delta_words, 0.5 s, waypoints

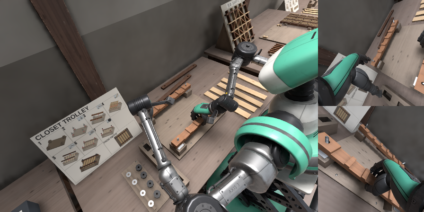R 146 670 489, 0 100 1, -75 -1 66, 31, tips 15 23 124, 21 69 125, 4 68 125, -13 66 122, -27 66 110. L -99 539 434, -1 100 0, 15 0 -99, 96, tips 15 12 123, 21 -106 124, 4 -106 125, -13 -107 122, -28 -104 102. Base. Camera 758, -7 73 68, 99 10 0

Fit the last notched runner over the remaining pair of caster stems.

R left 1 down 7 tipaway 0 close 15t501523494i500487497m500493498r500496499l500500500 L right 0i499500500m500508500r500504500
